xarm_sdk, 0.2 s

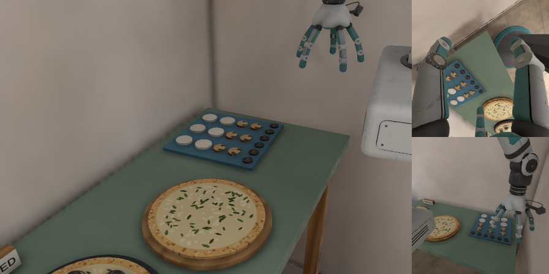R 310 -374 267, 0 0 -100, 0 100 0, 158, tips 0 -90 147, 85 -28 147, 53 73 147, -53 73 147, -85 -28 147. Base. Camera 152 690 574, 41 -78 -47, -89 -44 -5
arm.set_servo_cartesian([309.7, -374.3, 266.6, 179.9, -0.1, 180.0])
arm.set_gripper_position(850)
arm.move_thumb(0.0, -89.8, 146.7)
arm.move_index(85.5, -27.9, 146.7)
arm.move_middle(52.8, 72.8, 146.7)
arm.move_ring(-52.8, 72.7, 146.7)
arm.move_little(-85.5, -27.9, 146.7)
base.move(0.0, 0.0, 0.0)

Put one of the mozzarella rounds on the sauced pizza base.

arm.set_servo_cartesian([309.5, -374.2, 266.7, 180.0, 0.0, 180.0])
base.move(30.8, -3.1, 0.0)
